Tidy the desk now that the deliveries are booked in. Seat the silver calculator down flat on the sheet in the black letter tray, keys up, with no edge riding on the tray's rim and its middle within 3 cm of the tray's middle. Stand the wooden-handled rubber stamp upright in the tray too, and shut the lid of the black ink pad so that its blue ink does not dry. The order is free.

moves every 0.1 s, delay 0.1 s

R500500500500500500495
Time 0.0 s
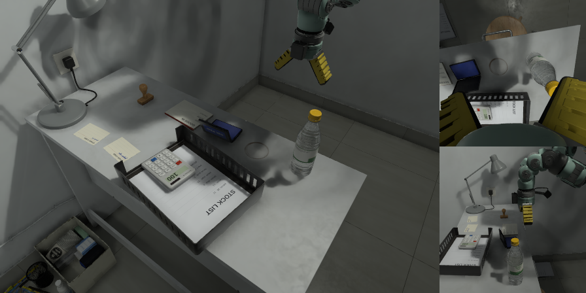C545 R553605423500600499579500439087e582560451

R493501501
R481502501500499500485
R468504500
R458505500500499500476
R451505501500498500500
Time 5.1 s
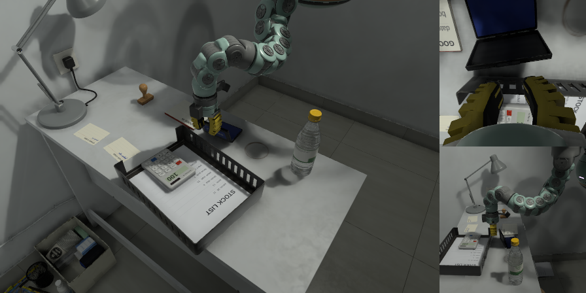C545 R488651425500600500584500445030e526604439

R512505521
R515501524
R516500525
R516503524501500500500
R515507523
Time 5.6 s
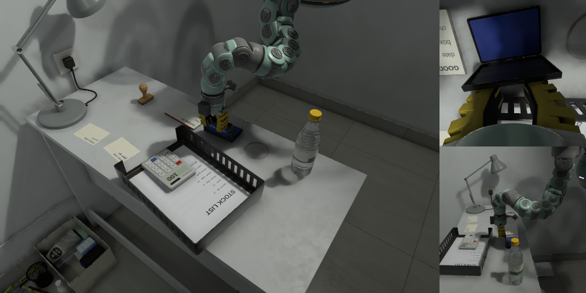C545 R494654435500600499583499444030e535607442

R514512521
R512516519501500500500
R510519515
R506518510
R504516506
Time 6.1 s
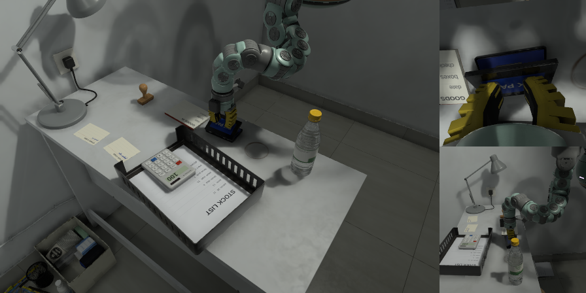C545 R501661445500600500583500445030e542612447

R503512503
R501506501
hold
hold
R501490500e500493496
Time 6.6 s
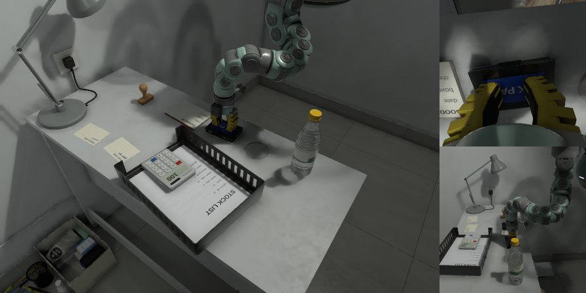C545 R502666446500600500583500444030e544614449

R500477499500498500500e499487493
R495466493499492501500e496480488
R490464488498484502500e493479486
R489474482497476503500
R487486479497471504500
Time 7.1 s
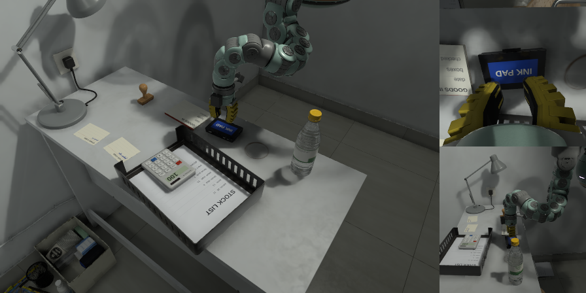C545 R501654444498600498589500454030e542607445

R486495478497468505500
R485498477496468506500
R485499477496469506500
R485500477497469507500e491500497
R485500477498469508500e492498496
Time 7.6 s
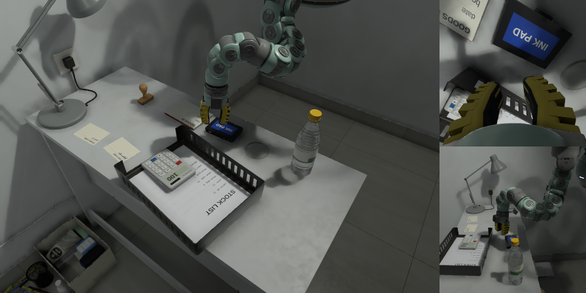C545 R493650433492599490599508508030e537606442

R486499477498469508500e493501498
R486499477498469509500e491503498
R485500477498469510500
R485500477499469510500
R486499477499470510500
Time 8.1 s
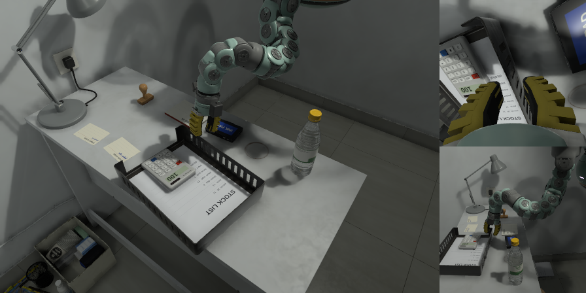C545 R485650421486597482578522559030e532607441

R485498477499470511500
R485499476500470512500
R485499477500470513500
R486499477501470513500
R485498477501471513500
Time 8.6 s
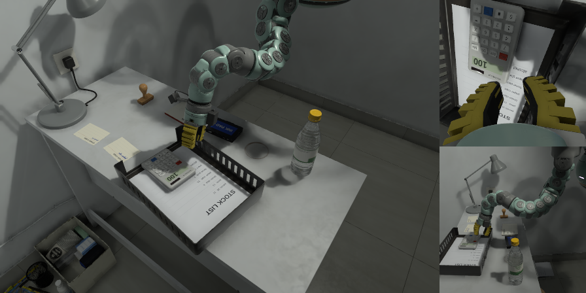C545 R478650409480594474530531590030e525609440

R485498477501471514500
R485499477501471515500e488498499
R486500477502471515500
R486499478502473515500
R488501480502477514500
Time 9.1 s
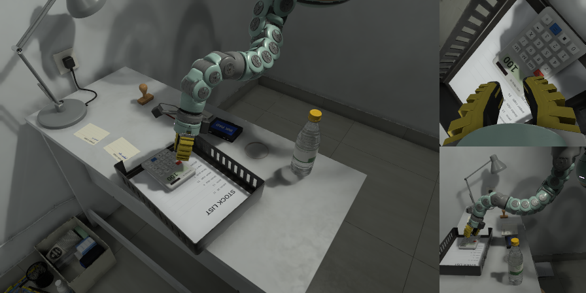C545 R470650397473590466473527592030e517609439

R492506485501482510500
R494507490501488507500
R496505496500494505500
R499501498
hold
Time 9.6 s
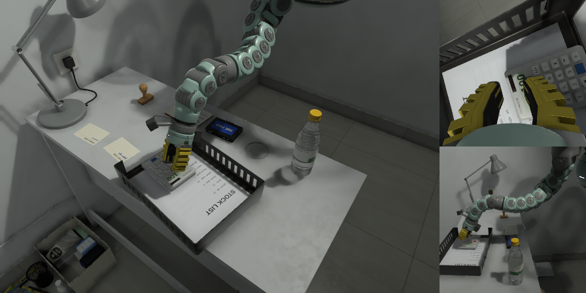C545 R465653391469587461444517581030e512609440

hold
hold
hold
R500509500
R501517501
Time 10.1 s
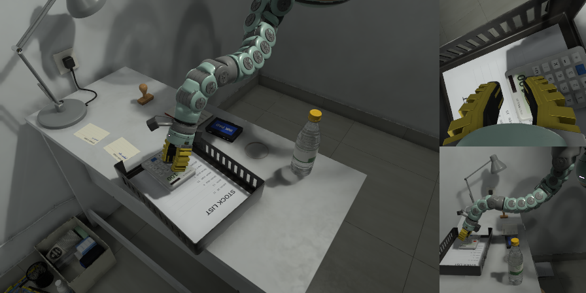C545 R465654390469586460444517581030e512610440

R501520502
R501518501
R501512499
R502508498
R504506498
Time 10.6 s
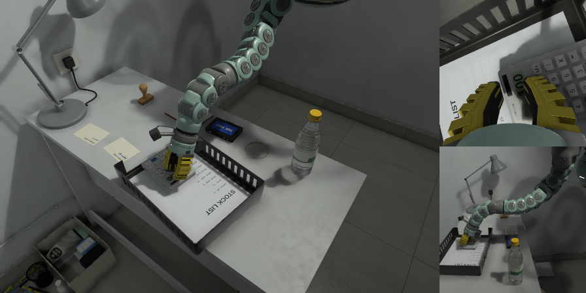C545 R466662390469586460444517581030e511613441

R503504498
R503503499
hold
R502502500500499499500
hold
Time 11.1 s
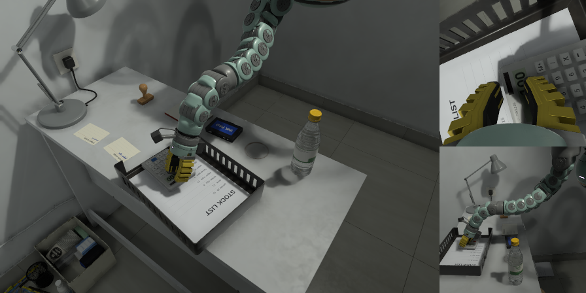C545 R467663390469586461444517581030e511613441

hold
R507502495
R512502490
R517502485
R516502485
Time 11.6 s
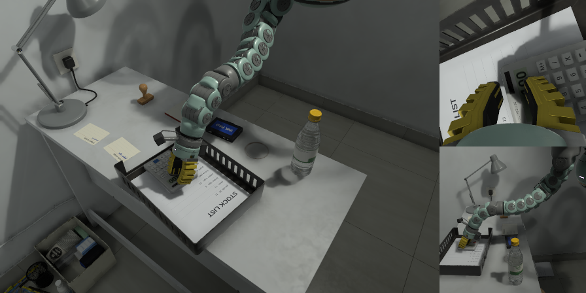C545 R469663387469587461443517581031e512613439

R517502485
R517502485
R518502485
R517502485
R516502486
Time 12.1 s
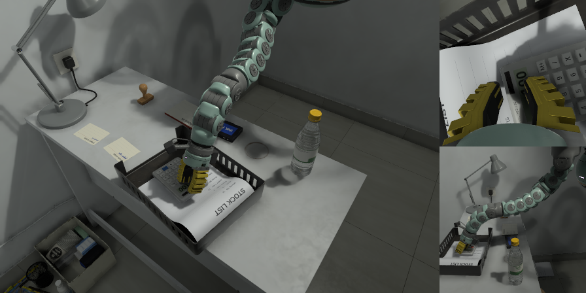C545 R478663378469587461443516581031e515611434

R514502488
R509502494
R504502498
hold
hold
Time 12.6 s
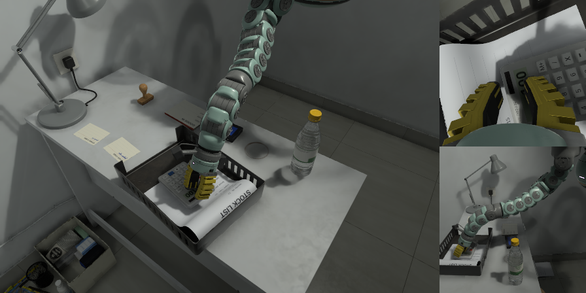C545 R481663375469587461443516581031e516609432

R501490501
R500477502
R495465506500502499500
R490461514500504498500
R484472529501508496500
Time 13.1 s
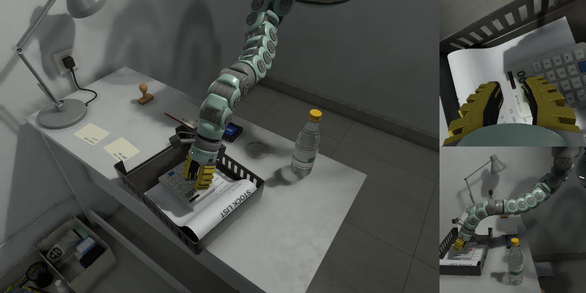C545 R481652377470587461445518582030e519607432

R478487543502511494504
R475496549502512494500
R475499549502513494506
R475500549502513494500
R475501549502513494509
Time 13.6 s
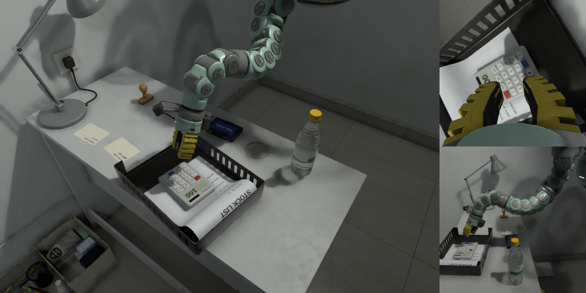C545 R470646399472590468464521591033e520607438

R474500550502513494500
R475500549502513494500e481499517
R474499549502513495500
R475500550503513495503
R475500550503513495500
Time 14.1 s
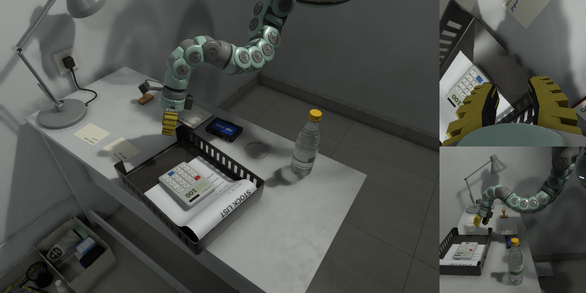C545 R458647425475594476488522597044e511609447

R475499549502513496500
R476499549502513496500
R476500549502513496503
R475500548502513496500
R476500548502514496500
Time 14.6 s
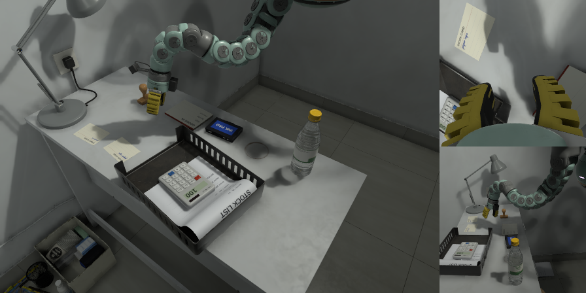C545 R444647454478597486516517597050e495608463

R477500548502514497500
R476499549502513498503
R476500549502513497500
R477500547502513497500
R478499545503512499500
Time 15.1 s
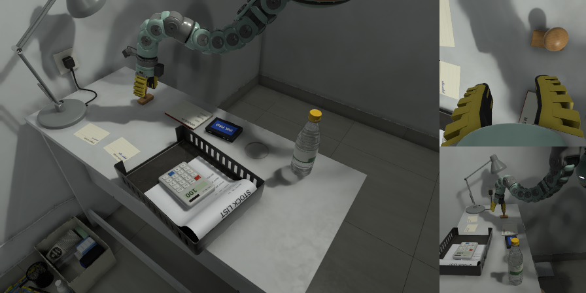C545 R433647477481598494538513592055e485605477

R480499540502511499500
R484499531501509499500
R488499523501507500500
R494500511
hold
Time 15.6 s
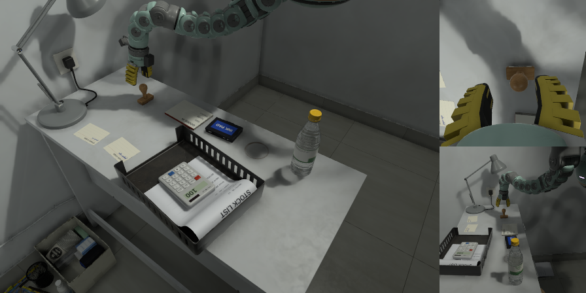C545 R425647494483599500553509584055e476599492

hold
hold
hold
R501507500
R502516499
R503521499
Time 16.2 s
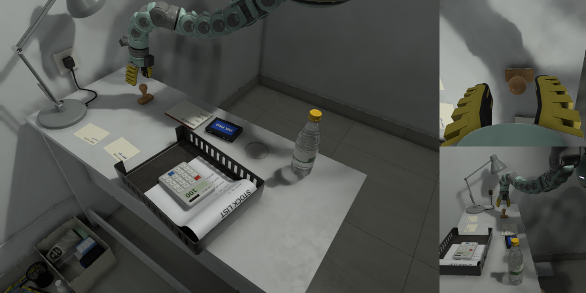C545 R426650495483599500553509585055e476600493

R502520500
R501518500
R500515500
R500508499
R500503499
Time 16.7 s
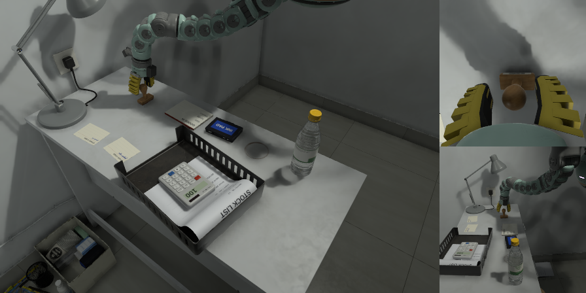C545 R426658495483599500553509584055e476603493

hold
R500500500500500500460
hold
hold
hold
hold
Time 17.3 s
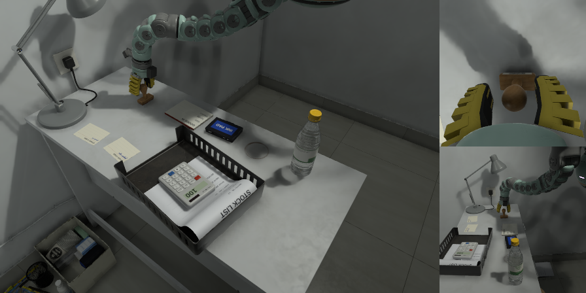C545 R426658494483598500553509585052e476603493

hold
hold
hold
hold
hold
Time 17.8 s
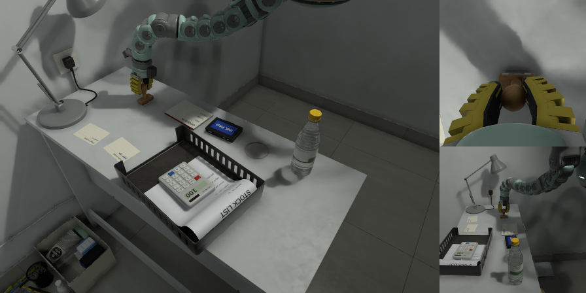C545 R426658494483598500553509585027e476603493

R500488500
R501476497
R505469486
R511472473
R516482460
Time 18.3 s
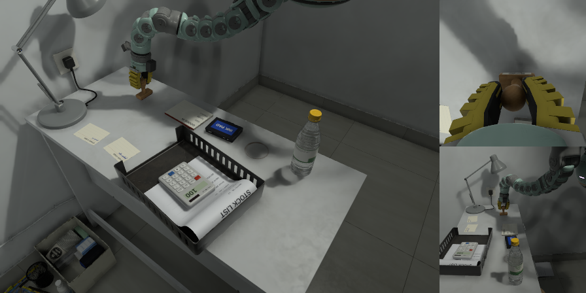C545 R427650492482598500553509585027e478602490

R519493453
R521499449
R522501448
R522500449
R522501449
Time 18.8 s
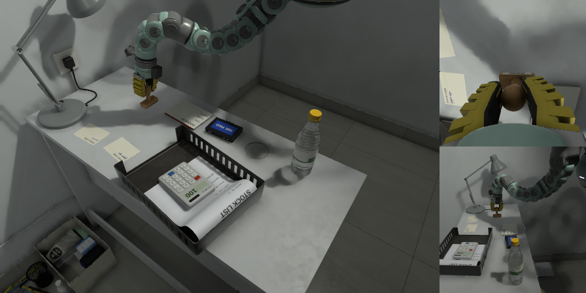C545 R436645468482598500553510585027e485604471

R522501449
R521499450
R521499450
R521500449
R522500449e513481477
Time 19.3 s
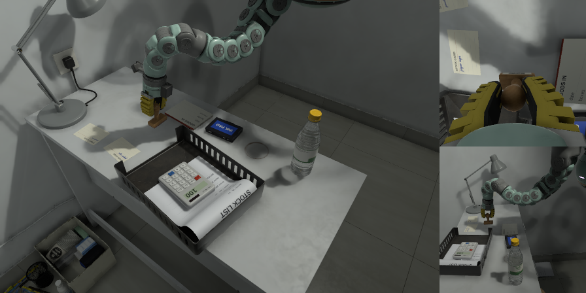C545 R448645439482598500553509585027e496603450

R521500450
R520497448
R519499452
R512507471
R507512485
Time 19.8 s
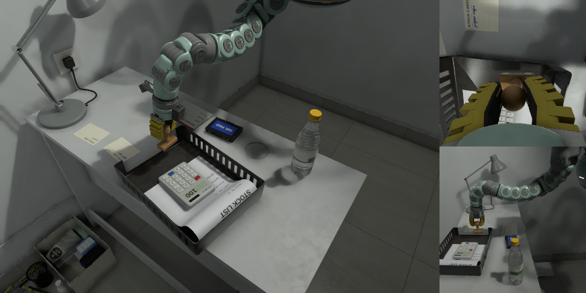C545 R458646414482598501552508585027e498596441

R503510493499500499500
R501503497
hold
hold
hold
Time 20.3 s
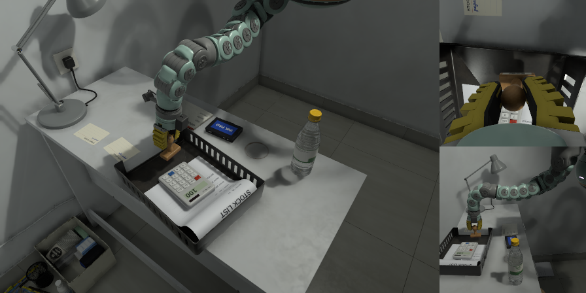C545 R459650412483599501553509585027e497597441

hold
R499499500
hold
R499500500
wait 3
R500507500
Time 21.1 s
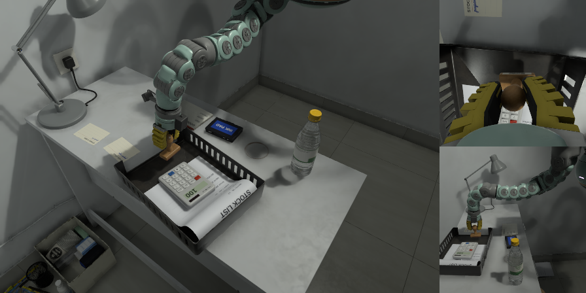C545 R459649412483599501553509585027e497596441

R500513500
R500516500
R501514499
R501511499
R500509500
